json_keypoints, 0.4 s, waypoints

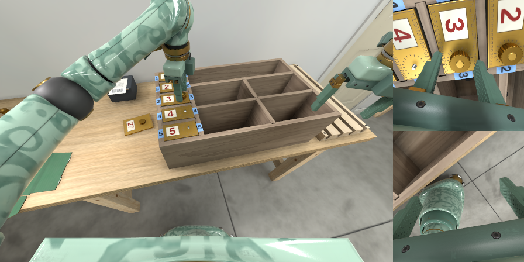R 427 -373 237, 0 1 -100, -21 -98 -1, 110. L 549 50 191, 0 0 -100, 98 -19 0, 45. Base. Head 0 54. Camera 172 0 499, 58 0 -81, 0 -100 0
{"right": {"points": [427.5, -374.3, 357.2, 440.8, -309.2, 238.0, 413.3, -436.2, 236.4]}, "left": {"points": [548.8, 50.9, 311.5, 581.0, 44.0, 191.5, 516.7, 56.7, 191.4]}, "base": [0.0, 0.0, 0.000], "head": [0.000, 0.951]}

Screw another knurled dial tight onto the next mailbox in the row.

{"right": {"points": [427.5, -374.5, 358.0, 440.9, -309.3, 238.9, 413.4, -436.3, 237.2]}, "left": {"points": [538.9, 65.0, 361.8, 570.9, 66.2, 241.6, 505.5, 62.9, 242.0]}, "base": [0.0, -0.3, 0.000], "head": [-0.008, 0.952]}
